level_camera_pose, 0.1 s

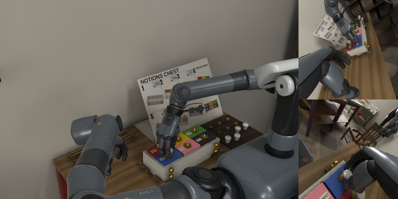R 76 818 1035, 1 100 1, -55 1 -84, 21, tips 17 28 123, 25 65 124, 6 66 124, -13 41 61. L -112 727 845, 0 100 1, -43 0 -90, 66, tips 17 -6 124, 27 -88 125, 6 -88 125, -13 -40 67. Base. Camera 936, 0 50 87, 100 0 0
R519704509501600501445501416021t500500500i500500500m500500500r500500500 L472682461500600501457500410066t500500500i500500500m500500500r500500500 B500500500

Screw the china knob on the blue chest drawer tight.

R519705509500600501417501444007t501507499i500497499m500496499r500501497 Li501499500
